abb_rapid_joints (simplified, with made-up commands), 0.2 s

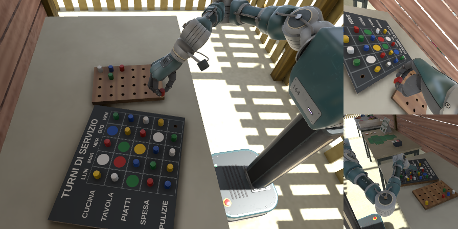R joints 44 65 -45 129 52 -75 44, 474 -184 124, 0 1 -100, 98 21 0, 12, tips 15 33 123, 24 61 125, 6 61 124, -10 43 56, -22 42 51. Torso joints 657. Base. Camera 574 315 715, -16 -55 -82, -98 18 7
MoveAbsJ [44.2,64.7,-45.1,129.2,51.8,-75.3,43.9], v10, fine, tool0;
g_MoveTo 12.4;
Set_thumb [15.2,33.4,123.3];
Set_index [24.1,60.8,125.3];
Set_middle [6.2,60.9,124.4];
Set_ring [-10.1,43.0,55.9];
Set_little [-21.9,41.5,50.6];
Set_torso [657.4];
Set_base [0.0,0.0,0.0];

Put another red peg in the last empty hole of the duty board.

MoveAbsJ [44.7,57.9,-48.3,133.3,47.0,-80.4,47.2], v300, fine, tool0;
g_MoveTo 0.1;
Set_thumb [16.2,45.3,119.4];
Set_index [22.7,54.0,123.1];
Set_middle [5.8,55.3,122.2];
Set_ring [-10.4,42.4,56.1];
Set_little [-21.1,40.7,51.3];
